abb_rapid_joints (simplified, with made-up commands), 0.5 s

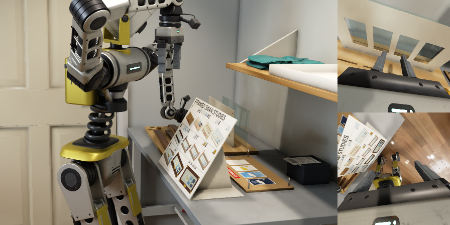R joints 147 43 -107 114 -44 97 -113, 303 -157 435, 0 0 -100, 0 -100 0, 110. L joints 42 103 -125 106 -55 -73 -9, 202 633 96, 75 61 -25, 63 -78 1, 40. Torso joints 451. Base. Camera 843 -1549 600, -35 91 -20, 93 37 3
T_ROB_R: MoveAbsJ [147.3,43.5,-106.8,113.7,-43.6,96.9,-113.2], v10, fine, tool0;
T_ROB_R: g_MoveTo 110.0;
T_ROB_L: MoveAbsJ [42.1,103.0,-125.4,106.4,-55.4,-72.8,-9.5], v10, fine, tool0;
T_ROB_L: g_MoveTo 39.6;
Set_torso [451.1];
Set_base [0.0,0.0,0.0];

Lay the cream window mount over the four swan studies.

T_ROB_R: MoveAbsJ [147.4,43.4,-106.7,113.5,-43.5,97.0,-113.2], v10, fine, tool0;
T_ROB_L: MoveAbsJ [34.0,99.1,-123.4,98.5,-61.8,-79.8,-1.2], v80, fine, tool0;
Set_torso [450.2];
Set_base [0.2,0.0,0.0];
